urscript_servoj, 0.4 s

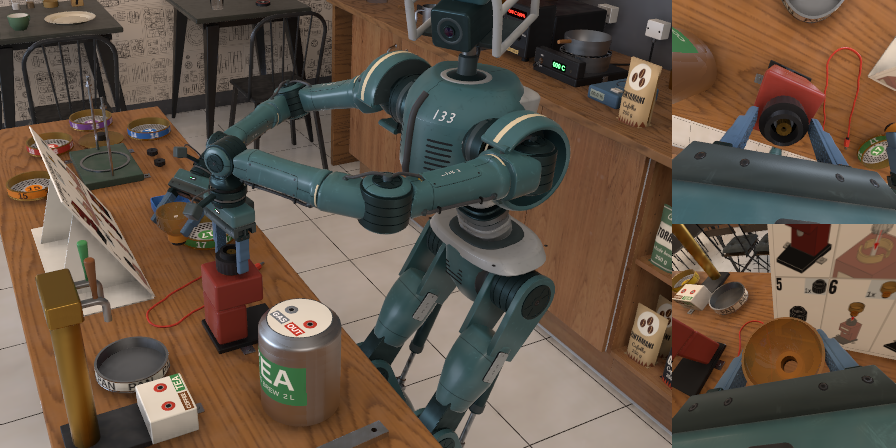R joints 50 63 -60 104 -124 35 21, 581 -262 128, 74 35 -58, 42 -91 -1, 82. L joints 90 5 -85 62 -92 94 65, 542 -3 175, 0 -1 -100, 15 -99 1, 70. Torso joints 385. Base. Camera 961 1170 934, -42 -77 -49, -88 47 1
servoj([0.8715, 1.1009, -1.0466, 1.8143, -2.1697, 0.6079, 0.3645]) # right
rq_move(65) # right
servoj([1.5673, 0.0945, -1.4791, 1.0869, -1.6132, 1.6396, 1.1427]) # left
rq_move(92) # left
set_torso([0.385])
set_base([0.000, 0.000, 0.0000])

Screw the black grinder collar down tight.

rq_move(83) # right
servoj([1.5664, 0.0950, -1.4796, 1.0883, -1.6171, 1.6398, 1.3573]) # left
